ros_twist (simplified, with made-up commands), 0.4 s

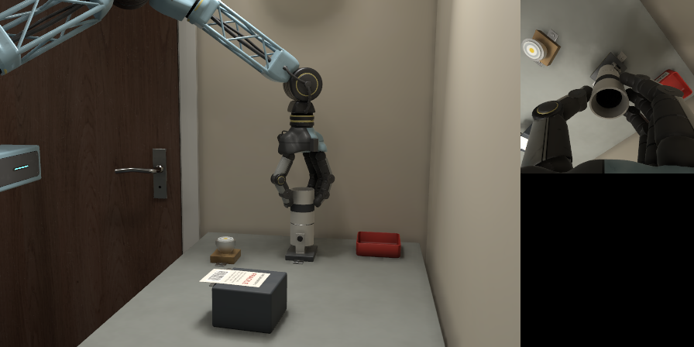R 759 416 991, 0 0 -100, 82 58 0, 53, tips 0 -36 176, 30 28 177, 0 40 178, -30 28 177. Camera 858 -1001 1272, -14 98 -15, 99 14 0

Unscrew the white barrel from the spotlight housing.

twist: {linear: {x: 0.003, y: -0.004, z: 0.000}, angular: {x: -0.01, y: -0.01, z: 1.79}}
gripper: {position: 0.038}
thumb: {thumb_x: 0.000, thumb_y: 0.000, thumb_z: 0.000}
index: {index_x: 0.000, index_y: 0.000, index_z: 0.000}
middle: {middle_x: 0.000, middle_y: 0.000, middle_z: 0.000}
ring: {ring_x: 0.000, ring_y: 0.000, ring_z: 0.000}
